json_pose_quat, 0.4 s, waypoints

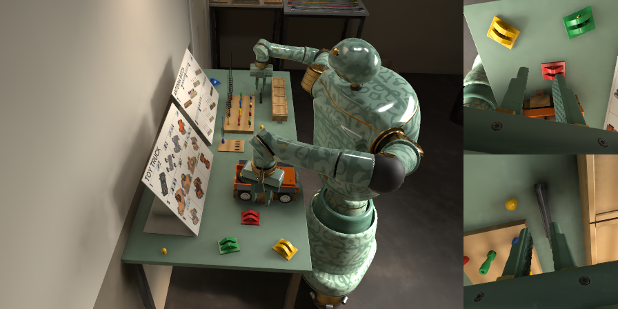R 165 -622 72, 1 0 -100, -91 41 -1, 22. L 531 187 217, 0 0 -100, 71 -70 0, 31. Base. Camera 859 813 1017, -26 -70 -66, -94 35 0
{"right": {"position": [0.165, -0.622, 0.072], "rotation": [0.003, -0.543, 0.840, -0.003], "gripper": 0.022}, "left": {"position": [0.531, 0.187, 0.217], "rotation": [0.001, -0.923, -0.386, -0.001], "gripper": 0.031}, "base": [0.000, 0.000, 0.000]}

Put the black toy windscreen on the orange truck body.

{"right": {"position": [0.157, -0.620, 0.023], "rotation": [0.000, -0.540, 0.842, 0.000]}}
